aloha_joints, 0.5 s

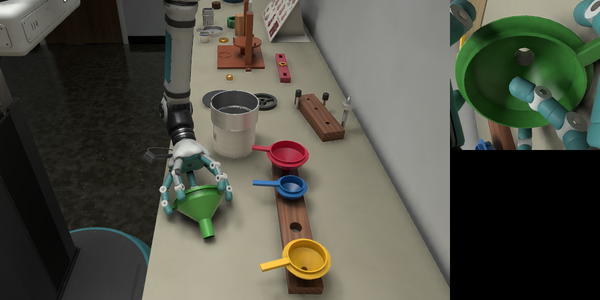R joints -14 84 103 -97 64 45, 464 -128 802, 27 -85 -45, 46 53 -71, 90, tips 0 -76 147, 72 -23 146, -4 -5 133, -45 61 147, -73 -23 146. Torso joints 860. Base. Camera 526 -740 1413, 0 80 -61, 100 0 0
[-0.246, 1.472, 1.789, -1.695, 1.110, 0.781, 0.57, 0.000, -0.076, 0.147, 0.072, -0.023, 0.146, -0.004, -0.005, 0.133, -0.045, 0.061, 0.147, -0.073, -0.023, 0.146, 0.860, 0.000, 0.000, 0.000]

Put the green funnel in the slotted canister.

[-0.245, 1.471, 1.789, -1.697, 1.110, 0.781, 0.33, 0.000, -0.047, 0.145, 0.052, -0.018, 0.147, -0.004, -0.005, 0.133, -0.027, 0.038, 0.146, -0.052, -0.017, 0.146, 0.860, 0.000, 0.000, 0.000]
